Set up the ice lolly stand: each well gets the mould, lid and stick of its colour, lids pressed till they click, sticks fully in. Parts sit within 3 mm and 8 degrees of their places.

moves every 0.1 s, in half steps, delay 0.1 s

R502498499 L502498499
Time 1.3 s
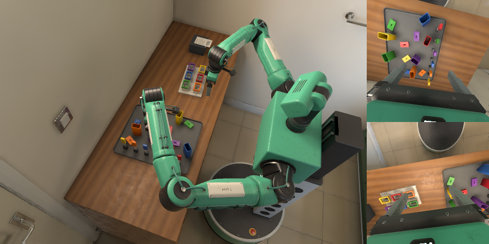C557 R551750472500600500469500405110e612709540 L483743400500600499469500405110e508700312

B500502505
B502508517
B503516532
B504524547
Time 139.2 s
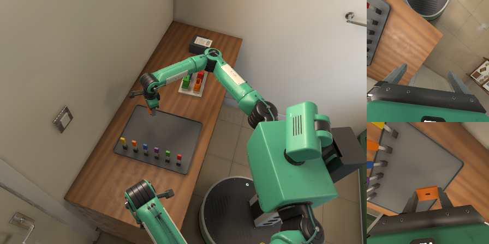C557 R476772448500600500461500592051e554726498 L480743306501600500511500401110e539700236

R579494577502522499500
R579494577502522499500
R579494577499522498500
R579494577499524498500
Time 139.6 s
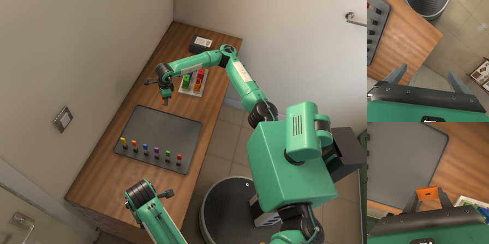C557 R493771464500600500477500597051e574727507 L480743307501600500511500401110e539700236

R579492577502524499500
R581492576502522499500
R579494577500522500500
R579494577499522498500e591514503 Le497500504
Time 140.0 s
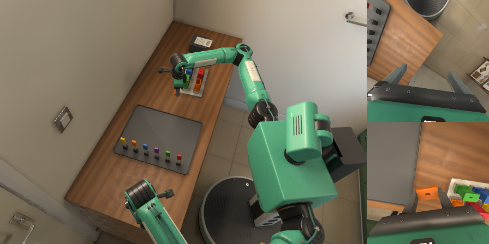C557 R510770481500600500494500600051e596729512 L480743307501600500511500401110e539700236

R579492577499522498500
R578492575502522499500
R577494573502522499500
R573496569502520499500e571514489
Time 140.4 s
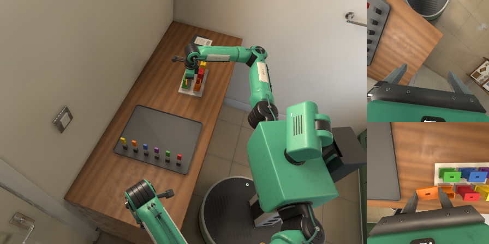C557 R526769497500600499510501599051e616731512 L480743307501600500511500401110e539700236

R560504557500518500500e557512489
R544516543500514500500
R525526523
R512532510
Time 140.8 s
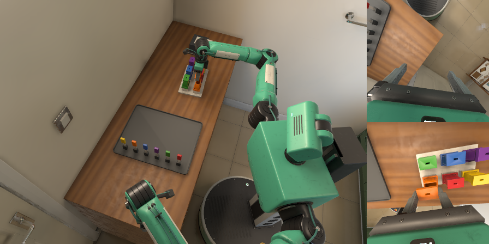C557 R539771510500600499523501597051e630733509 L480743306501600500511500401110e539700236

R505524502
R502510499
hold
hold
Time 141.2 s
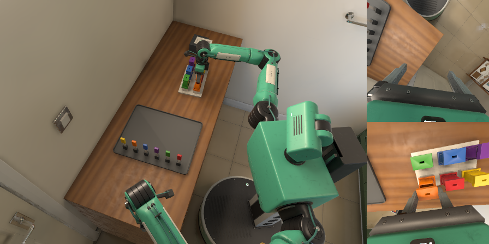C557 R540776511501600500524500597051e632733509 L479743307501600500511500401110e539700236

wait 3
R501498497
hold
R503498496
hold
hold
R501510497500502500500
R502524495501502502500
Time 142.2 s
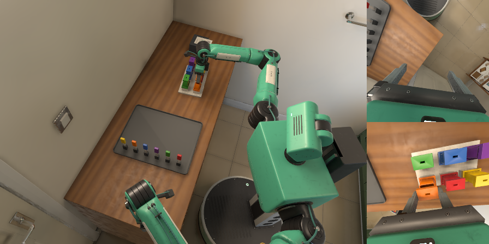C557 R540776511501600500524500597051e632733509 L480743306501600500511500401110e539700236

R503520496
R504508498
R502502499
hold
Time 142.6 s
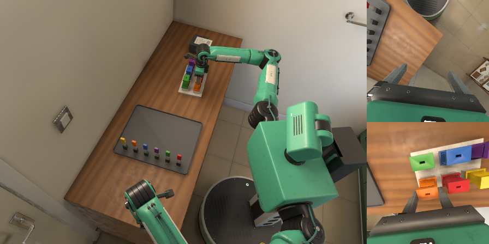C557 R540780511500600500525500597051e633733509 L480743307501600500511500401110e539700236

hold
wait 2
R502500499
R502504499e494506501
R502506499
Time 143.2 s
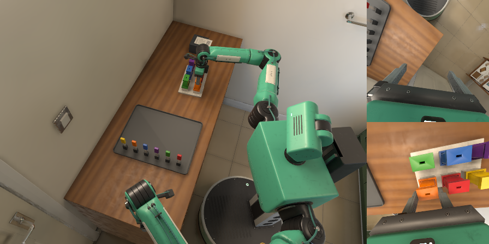C557 R540780511500600500525500597051e633733509 L480743306501600500511500401110e539700236

R502508499
R504512498
R503512496
R504516498
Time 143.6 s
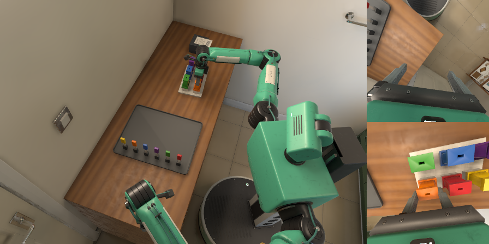C557 R540782511500600500525500597051e633733509 L480743306501600500511500401110e539700236

R502520499
R502520499
hold
hold
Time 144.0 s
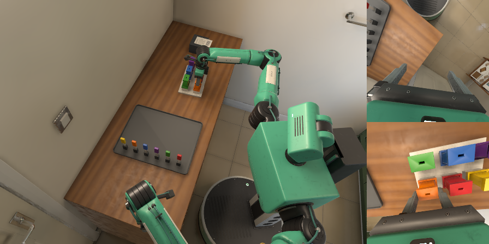C557 R540783511499600500525500597051e633733509 L480743306501600500511500401110e539700236

R502510499
R502500499499500498510
hold
hold
hold
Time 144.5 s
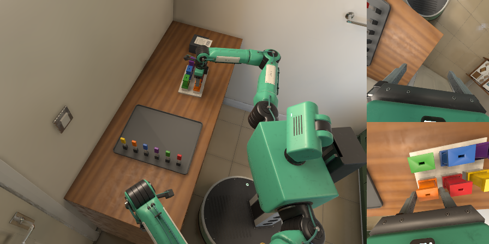C557 R540783511500600500524500597061e632733509 L479743307501600500511500401110e539701236

R504490498
R502472499
R500454504e490504503
R496442522e482502505
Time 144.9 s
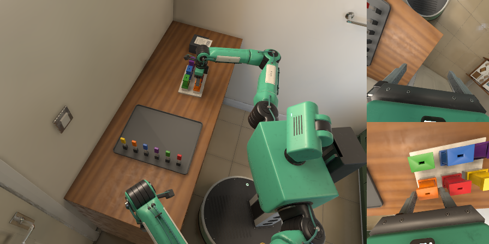C557 R540781511500600500525500597061e633733509 L480743306501600500511500401110e539700236

R491442545500500500503e474498506
R487456572e468498507
R482474590
R481484599
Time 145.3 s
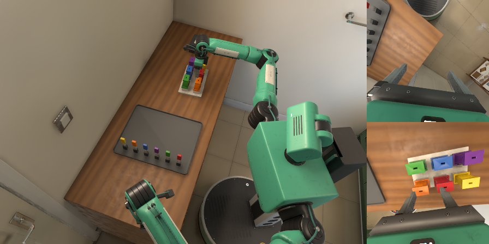C557 R538770520500600500525500597064e628733510 L480743306501600500511500401110e539700236

R481486599
R482486597503500501500e450496507
R483488591503500501503
R486500574
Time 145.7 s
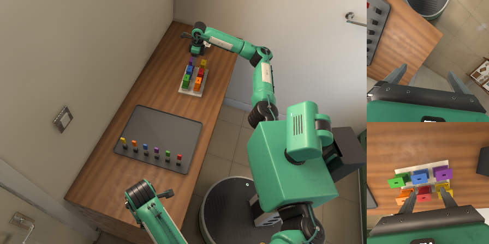C557 R534767542500600499525501597064e620731511 L480743307501600500511500401110e539700236

R491514554
R497524529
R499530512
R501522502
